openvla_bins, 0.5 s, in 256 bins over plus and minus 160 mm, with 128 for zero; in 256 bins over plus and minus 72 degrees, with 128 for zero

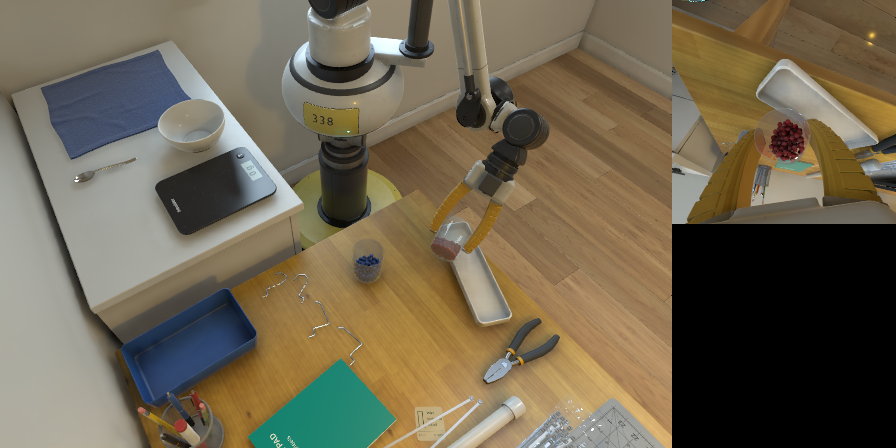R 238 31 1000, -47 81 36, 83 54 -12, 60. Camera 868, -2 -61 -79

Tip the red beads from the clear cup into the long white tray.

131 127 130 108 118 137 116
